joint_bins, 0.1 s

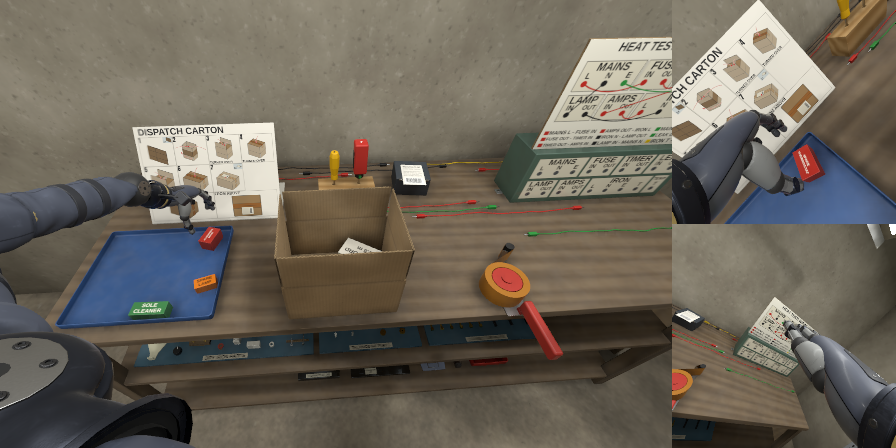R joints 28 101 -26 111 89 -20 11, 548 -429 426, 52 11 -85, 83 18 53, 30, tips 56 104 74, 27 144 97, 4 153 102, -18 145 97, -40 123 85. L joints 54 79 -80 68 105 -23 -11, 522 620 114, 7 -4 -100, -99 -16 -6, 78, tips 15 -1 125, 24 -93 126, 6 -93 126, -10 -40 66, -22 -39 60. Torso joints 785. Base. Head 23 46. Camera 124 32 698, 64 28 -71, 40 -92 0

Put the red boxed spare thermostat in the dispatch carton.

128 128 129 128 129 127 127 79 128 128 128 128 128 128 128 128 128 128 128 128 128 128 128 134 126 117 125 135 132 125 207 128 128 128 128 128 128 128 128 128 128 128 128 128 128 128 127 128 128 128 128 128
